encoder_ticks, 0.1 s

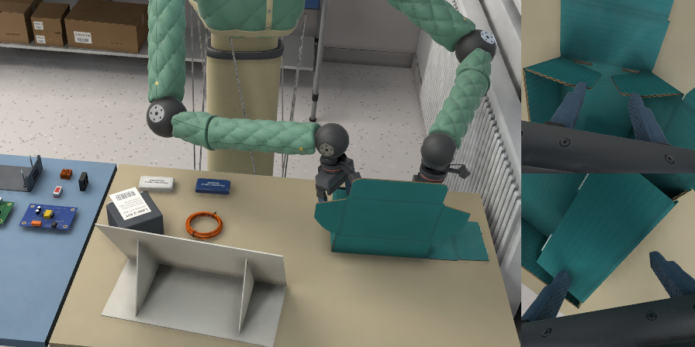R joints 44 5 -60 87 44 -94 19, 724 201 944, 3 18 -98, 69 -71 -11, 101. L joints 43 53 -54 93 63 -87 -69, 776 425 945, 2 0 -100, 98 -19 2, 54. Torso joints 886. Base. Camera 2065 -174 2147, -77 9 -63, 9 100 4
2547,2110,1364,3037,2549,977,2265,101,2540,2654,1435,3111,2765,1063,1264,54,886,0,0,2048

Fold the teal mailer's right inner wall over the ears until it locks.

2574,2087,1315,2996,2504,928,2296,101,2541,2652,1434,3106,2766,1062,1261,54,885,0,0,2048
